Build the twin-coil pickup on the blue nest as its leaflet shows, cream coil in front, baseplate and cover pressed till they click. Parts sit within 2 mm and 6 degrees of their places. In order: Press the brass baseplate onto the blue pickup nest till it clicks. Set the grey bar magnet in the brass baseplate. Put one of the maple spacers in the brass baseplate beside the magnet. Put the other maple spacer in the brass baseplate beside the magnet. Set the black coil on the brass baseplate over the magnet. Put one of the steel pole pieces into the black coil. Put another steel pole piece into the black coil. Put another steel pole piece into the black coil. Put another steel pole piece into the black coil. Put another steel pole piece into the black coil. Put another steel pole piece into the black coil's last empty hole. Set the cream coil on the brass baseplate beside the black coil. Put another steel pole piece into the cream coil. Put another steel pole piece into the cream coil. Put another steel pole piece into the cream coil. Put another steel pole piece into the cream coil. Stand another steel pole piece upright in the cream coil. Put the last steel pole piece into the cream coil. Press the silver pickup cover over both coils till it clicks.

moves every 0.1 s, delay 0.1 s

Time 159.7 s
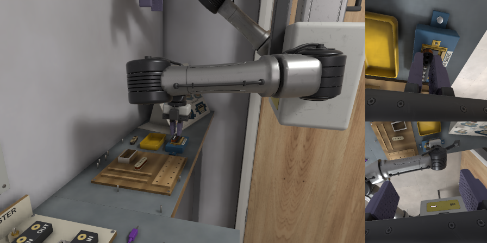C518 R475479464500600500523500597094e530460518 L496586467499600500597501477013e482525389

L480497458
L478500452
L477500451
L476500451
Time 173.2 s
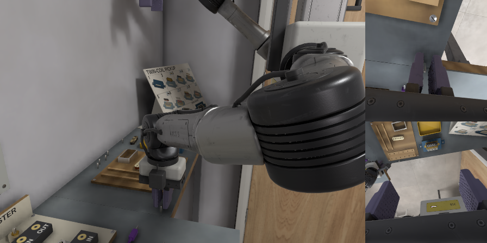C518 R475479464500600500523500597094e530460518 L490594372500600500597500476007e531521306

hold
hold
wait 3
L501486502
L501472506
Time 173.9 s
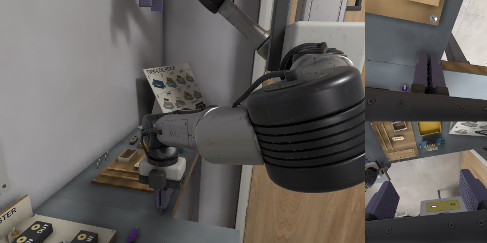C518 R475479464500600500523500597094e530460518 L490594372500600500597500476003e531521306

L502465520
L502468536
L503479551
L504491558e450495536
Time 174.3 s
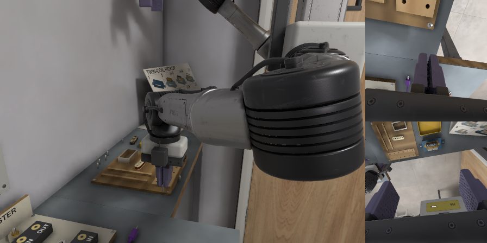C518 R475479464500600500523500597094e530460518 L491582380500600500597500477003e527519308

L506499560e449496543
L505500559e451498548
L505500559e455501551
L505500559e459501555
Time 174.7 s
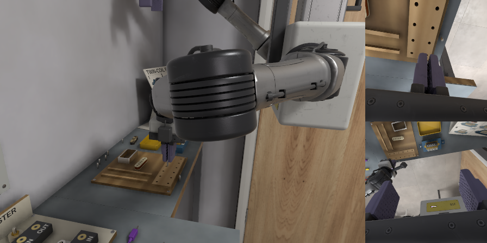C518 R475479464500600500523500597094e530460518 L493579404500600500597500476003e506518325

L505500560e463501558
L505500560
L505500560
L505500559
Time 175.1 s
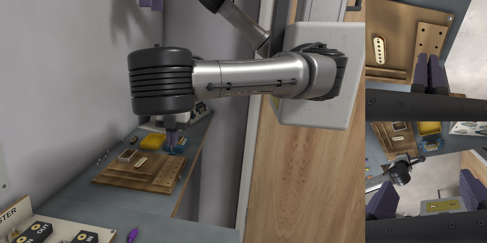C518 R475479464500600500523500597094e530460518 L494579428500600500597500476003e490518348

L505500559
L505500559e487500560
L505500559
L504500557
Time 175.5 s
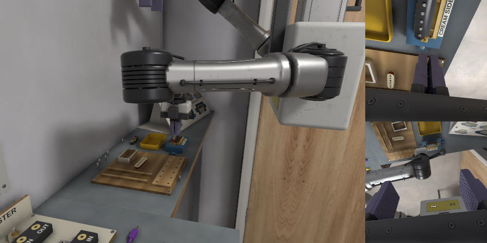C518 R475479464500600500523500597094e530460518 L496579453500600500597500476003e483520374

L504506545
L503511530
L501510513
hold
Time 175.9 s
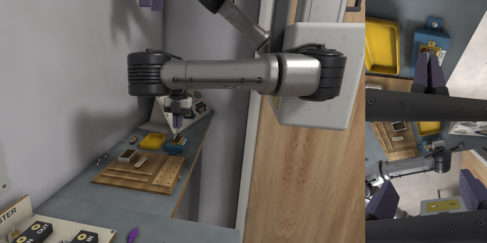C518 R475479464500600500523500597094e530460518 L498581472500600500597500476003e482522393

hold
hold
L500501500
L500502500500500501500
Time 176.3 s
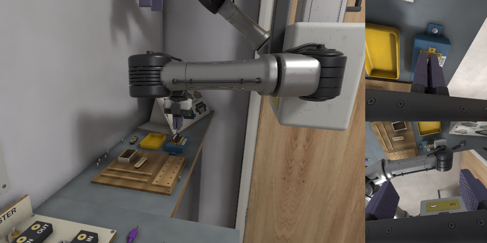C518 R475479464500600500523500597094e530460518 L498583473500600500597500476003e482523394

L500505500
L500505500
L500504500
hold
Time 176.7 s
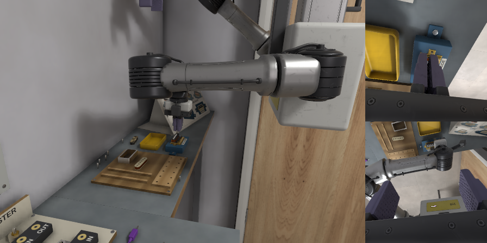C518 R475479464500600500523500597094e530460518 L498584473499600500597501477003e482523394

hold
hold
L500504500
L500507500500500500510
L500507500
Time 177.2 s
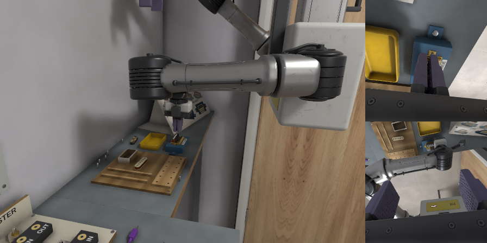C518 R475479464500600500523500597094e530460518 L498585473499600500597501476003e482524394

hold
L500501500
hold
hold
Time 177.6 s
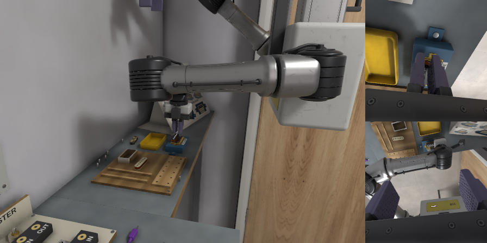C518 R475479464500600500523500597094e530460518 L498587473499600500597501476013e482525394

hold
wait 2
L498491495500495500500
L494483488500489500540
L486486473500478500540e499490472
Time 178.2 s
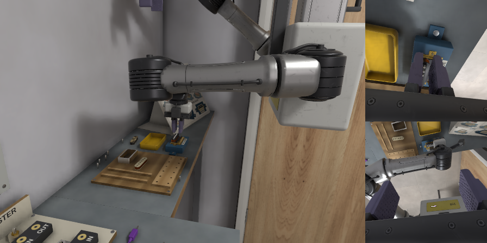C518 R475479464500600500523500597094e530460518 L497584472499600500598501481013e482525393

L479495461500468500540e500492458
L476500454500463499540
L476500454500462499540
L477500454500461500540
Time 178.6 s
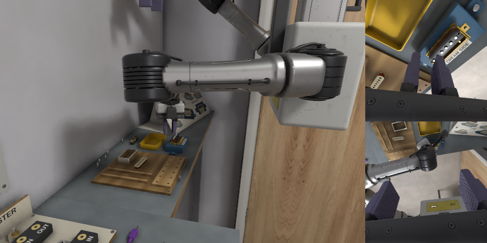C518 R475479464500600500523500597094e530460518 L489582456500600500597500525025e482521378

L477500455500461500540
L477500454500462500535
L476501454500462500500
L476504455500462500500e515499461
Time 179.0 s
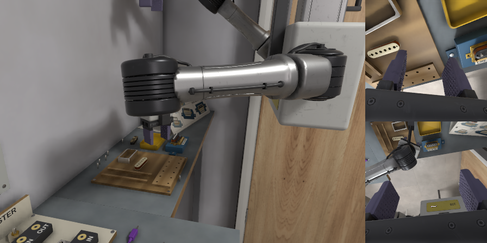C518 R475479464500600500523500597094e530460518 L480582437500600500569500572061e486522359

L478509458500464499500e515502466
L484518470500475499500e511506477
L492524484500487500500
L497518495499495500500
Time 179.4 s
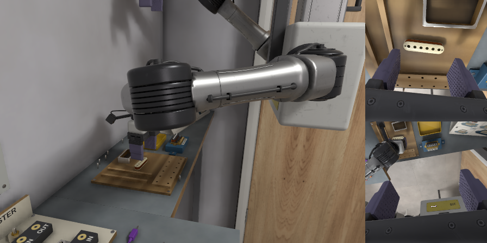C518 R475479464500600500523500597094e530460518 L472587422500600501532499595073e492524345

hold
hold
L500500500
L501501501
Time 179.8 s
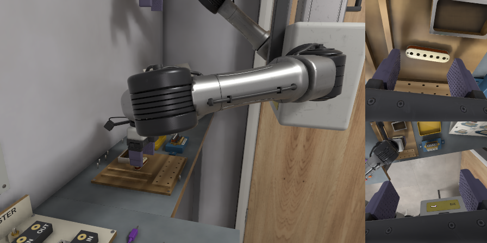C518 R475479464500600500523500597094e530460518 L472590421501600500530500595073e493525345

L501505501
L501509500
L500509500500499500500
L500507500501499501492
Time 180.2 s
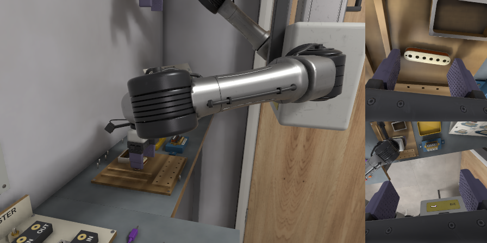C518 R475479464500600500523500597094e530460518 L472593421501600500530500595073e492527345

L500504501
L500502500500500500500
L500501500
hold
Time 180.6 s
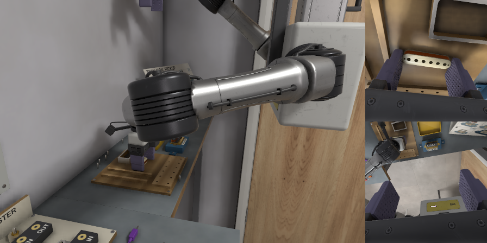C518 R475479464500600500523500597094e530460518 L472594422500600500529500596067e493528345

hold
L501489500
L502477503
L508468512
L516468522500499500500
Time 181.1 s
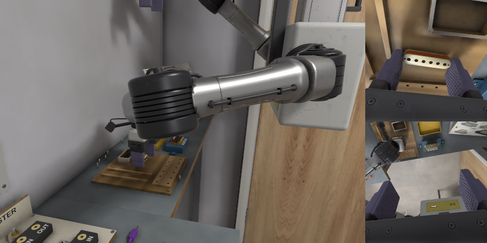C518 R475479464500600500523500597094e530460518 L472590422500600500529500596067e493526345

L524477533e488488525
L529489538500498500500
L531497541500498500500
L532500542500498500500
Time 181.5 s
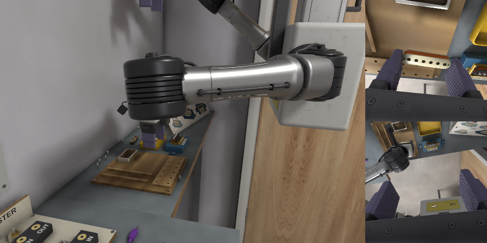C518 R475479464500600500523500597094e530460518 L481580434500600500528500596067e488521353

L531501542500498500500
L531500542
L531501541500498499500e492501545
L529503538
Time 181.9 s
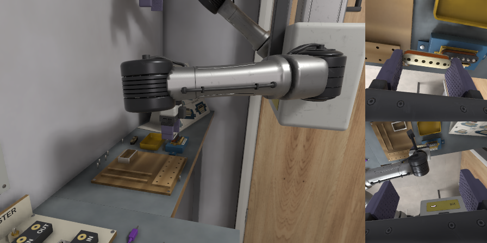C518 R475479464500600500523500597094e530460518 L494581451499600500525500597067e483524371

L519511526500499500500
L509518512
L502515501
L500506499
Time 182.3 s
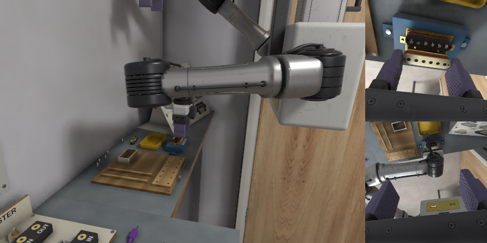C518 R475479464500600500523500597094e530460518 L502585462500600499523501597067e482526384

hold
hold
L500502500
L499504500501499500500
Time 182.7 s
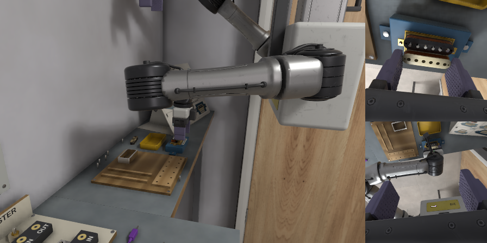C518 R475479464500600500523500597094e530460518 L502586462500600500523500597067e482527384

L500504500
L501502499
L501502500
hold
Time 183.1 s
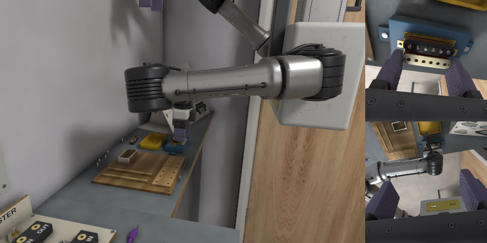C518 R475479464500600500523500597094e530460518 L502587462500600501523500597067e482528384

hold
L499500500
L499501500
L500502500
L500502500
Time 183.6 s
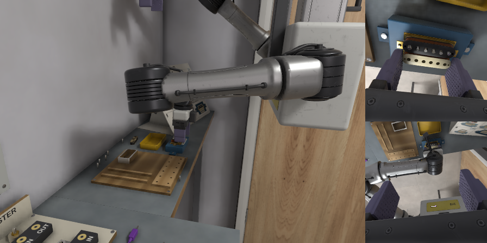C518 R475479464500600500523500597094e530460518 L502588462500600501523499597067e482529384

hold
hold
hold
L500500500500500500508
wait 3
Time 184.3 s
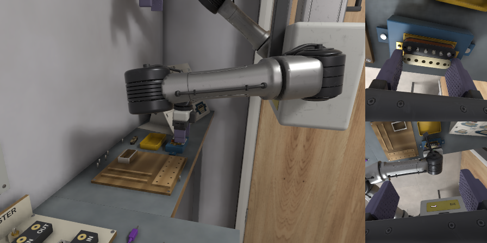C518 R475479464500600500523500597094e530460518 L502589462500600501522499597067e482529384

hold
hold
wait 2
L500488498
L499479492500500501460
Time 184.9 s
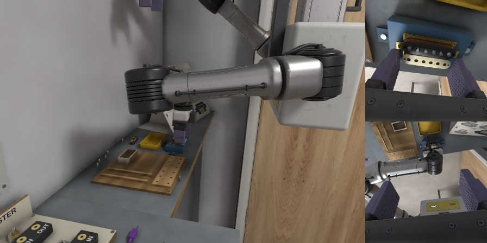C518 R475479464500600500523500597094e530460518 L502588462500600501522500597075e482529384

L497482474500500503460
L496494456500500504460
L495499446501500505500
L495500445501500505460e513494443
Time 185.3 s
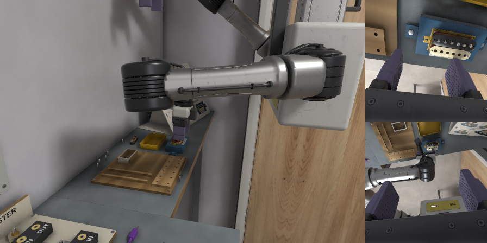C518 R475479464500600500523500597094e530460518 L501583450496600501523500597062e483525374

L495500446501500505460e517493443
L495500447501500505500e521493442
L495501446501500505500e527497441
L495500445501500505500e533497441
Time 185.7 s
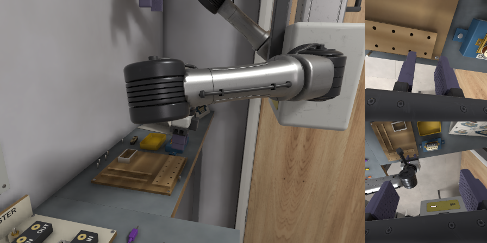C518 R475479464500600500523500597094e530460518 L499583428488599503523500597026e490523350

L495503446501500505500e538497441
L495507450501500505500
L497514465500500504500
L498520481
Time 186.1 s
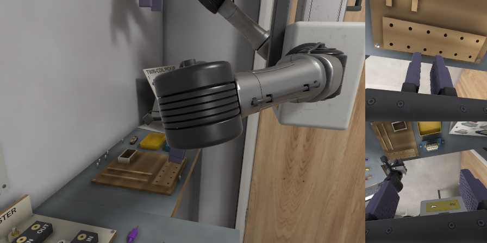C518 R475479464500600500523500597094e530460518 L497584406481598505523499597018e505522326

L499515494
hold
hold
L500500500
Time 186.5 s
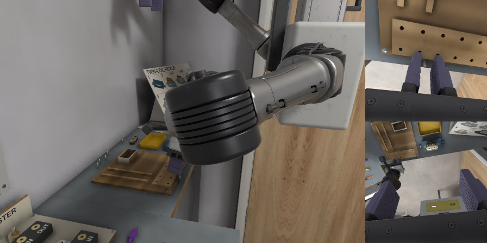C518 R475479464500600500523500597094e530460518 L497589403480598504523500597018e509524322

hold
hold
hold
L500500501
hold
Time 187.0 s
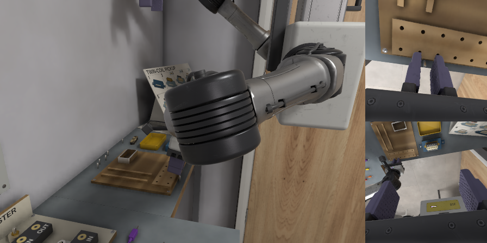C518 R475479464500600500523500597094e530460518 L497589403480598504523500597018e509524322

hold
hold
L500505500
L500509500
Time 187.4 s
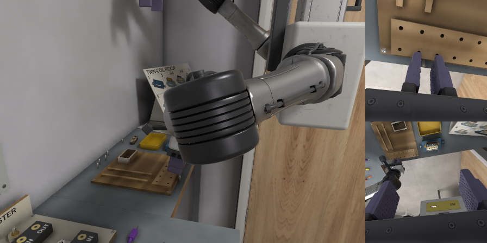C518 R475479464500600500523500597094e530460518 L497589404480598504523500597018e509524322

L500510501
L500507500501500500482
L500505500
hold
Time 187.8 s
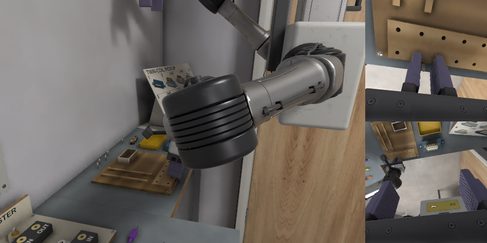C518 R475479464500600500523500597094e530460518 L497593404480598505523500597018e509526323

hold
hold
hold
hold
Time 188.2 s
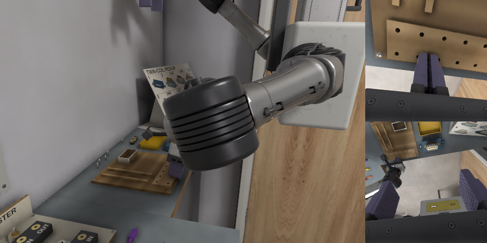C518 R475479464500600500523500597094e530460518 L497593404480598505523499597003e509527323

hold
L501500499
hold
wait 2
L500488501
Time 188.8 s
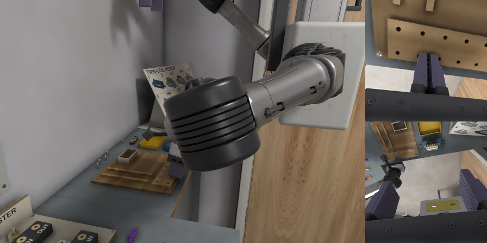C518 R475479464500600500523500597094e530460518 L497593404480598505523499597003e509527322

L500476504
L499467515
L499467528e476482526
L499476541
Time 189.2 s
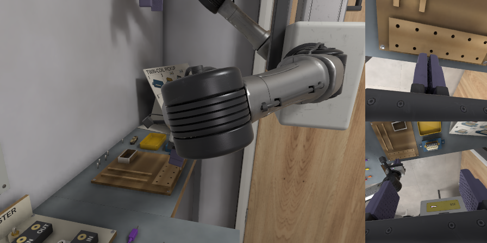C518 R475479464500600500523500597094e530460518 L497583407480598505523499597003e508523324

L498488548
L499497552
L499500553
L500501553
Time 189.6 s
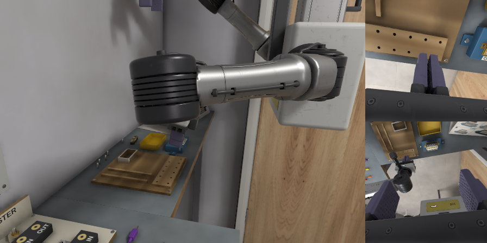C518 R475479464500600500523500597094e530460518 L496579427480598505523500597003e493520342

L499500553e479500557
L499500553
L499501550
L500506537
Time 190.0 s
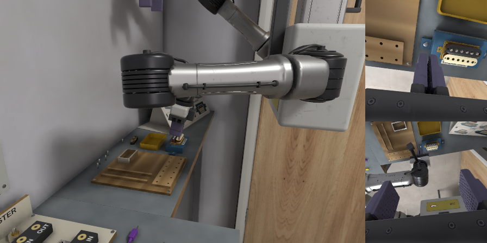C518 R475479464500600500523500597094e530460518 L496579449480598505523500597003e484521366

L500511523
L500509509
hold
hold
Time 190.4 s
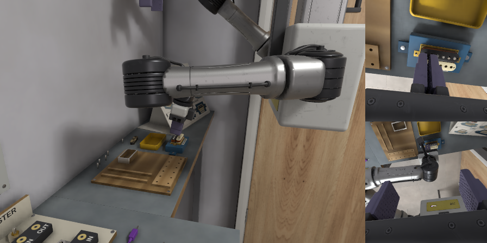C518 R475479464500600500523500597094e530460518 L496582458480598505523500597003e482524378

hold
hold
L499501500499500501500
L499503500
L499504500
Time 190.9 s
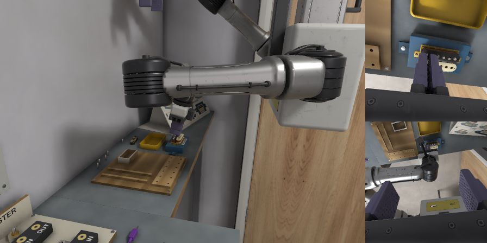C518 R475479464500600500523500597094e530460518 L495582457479598504523500597003e482524378

L500505500
L500504500
hold
hold
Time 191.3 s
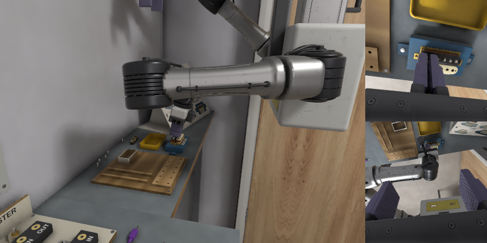C518 R475479464500600500523500597094e530460518 L495584457479598504523501597003e482525378

hold
L500503500
L500506500500500500510
L500506500
L500503500
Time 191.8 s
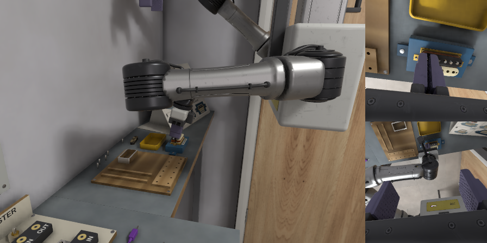C518 R475479464500600500523500597094e530460518 L495585457479598504523501597003e482526378

hold
hold
hold
hold
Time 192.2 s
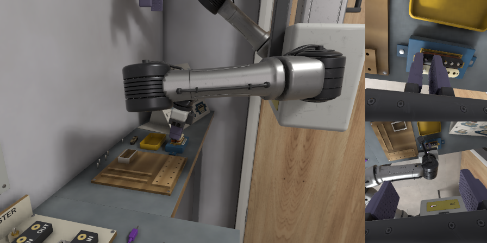C518 R475479464500600500523500597094e530460518 L495586457479598504523501597013e482526378

L500500500
hold
L499498500
L494490498
L485484494500500501505
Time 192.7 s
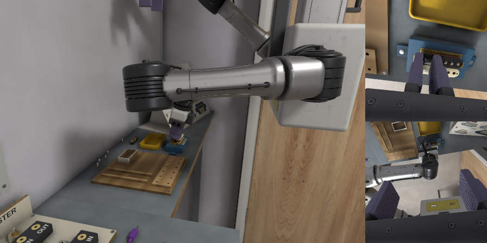C518 R475479464500600500523500597094e530460518 L495586457479598504523501597013e482526378

L469487487500500503500e502486481
L454495482501500504500e504491474
L447499480502500504500e505493471
L446501479501500504500
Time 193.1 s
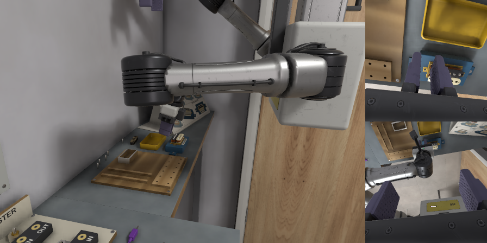C518 R475479464500600500523500597094e530459518 L484581453476597505523501597018e483522371

L447499479501500504500
L446499479501500505500
L446500479501500505500
L447501479501500505500e504499487
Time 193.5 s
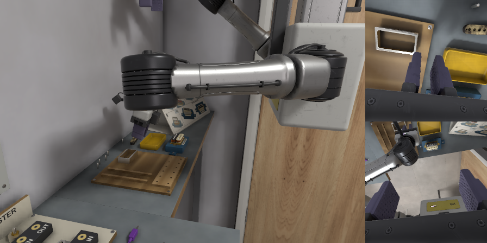C518 R475479464500600500523500597094e530460518 L462581444471595507523500597018e485521362

L447503480502500504500e503500491
L452508482501500504500
L467518487501500503500
L484523494
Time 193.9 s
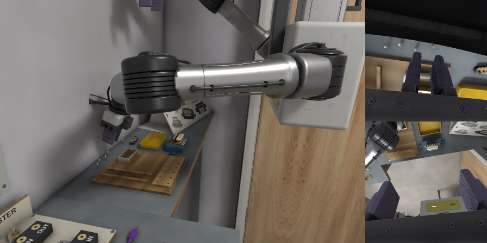C518 R475479464500600500523500597094e530459518 L440582436465593508523500597018e487522358

L495516498
L499506500
L500500501500500501500
hold
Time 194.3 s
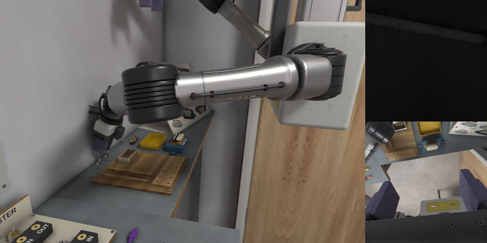C518 R475479464500600500523500597094e530460518 L436589434464593509523500597018e487525358

hold
hold
L500501500
L501505498
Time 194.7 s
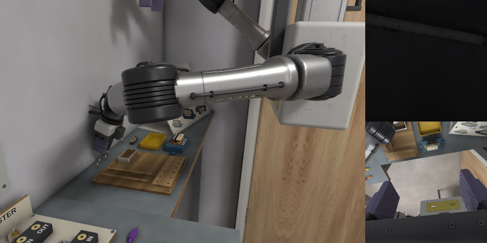C518 R475479464500600500523500597094e530460518 L436589434463593509523500597018e487526358

L502510497
L502510497
L501507499
hold
